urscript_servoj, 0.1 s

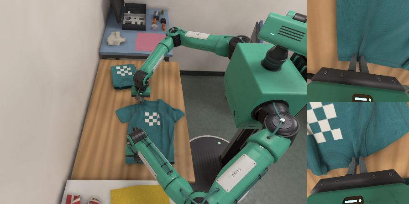R joints 74 39 -92 97 -104 79 -31, 585 -186 14, 0 0 -100, 100 0 0, 10. L joints 72 40 -89 96 75 -81 -33, 591 196 15, 0 0 -100, -100 1 0, 10. Torso joints 627. Base. Camera 570 647 999, -5 -65 -76, -100 2 5
servoj([1.2906, 0.6868, -1.6093, 1.6930, -1.8204, 1.3807, -0.5336]) # right
rq_move(233) # right
servoj([1.2551, 0.6958, -1.5545, 1.6752, 1.3054, -1.4133, -0.5790]) # left
rq_move(232) # left
set_torso([0.627])
set_base([0.000, 0.000, 0.0000])

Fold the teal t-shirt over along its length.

servoj([1.2881, 0.6850, -1.6119, 1.6896, -1.8225, 1.3792, -0.5338]) # right
servoj([1.2533, 0.6944, -1.5559, 1.6724, 1.3050, -1.4118, -0.5806]) # left
set_base([0.000, 0.000, 0.0002])
